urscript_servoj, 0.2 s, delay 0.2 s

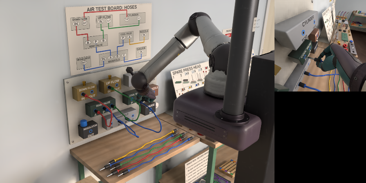R joints 37 78 48 103 51 -76 3, 590 -98 1050, 53 0 -85, -1 -100 0, 2, tips 15 35 124, 16 58 125, 7 45 63, -10 43 56, -22 42 51. Torso joints 965. Base. Camera -405 790 1604, 71 -61 -35, -66 -75 0
servoj([0.6395, 1.3536, 0.8457, 1.7913, 0.8988, -1.3321, 0.0504])
rq_move(249)
set_thumb([0.015, 0.035, 0.124])
set_index([0.016, 0.058, 0.125])
set_middle([0.007, 0.045, 0.063])
set_ring([-0.010, 0.043, 0.056])
set_little([-0.022, 0.042, 0.051])
set_torso([0.965])
set_base([0.000, 0.000, 0.0000])

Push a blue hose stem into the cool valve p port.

servoj([0.6059, 1.3684, 0.8557, 1.7078, 0.9469, -1.3246, 0.0008])
rq_move(255)
set_thumb([0.017, 0.053, 0.117])
set_index([0.019, 0.040, 0.117])
set_middle([0.007, 0.044, 0.064])
set_ring([-0.011, 0.043, 0.055])
set_little([-0.021, 0.041, 0.052])
set_base([0.000, 0.000, -0.0001])
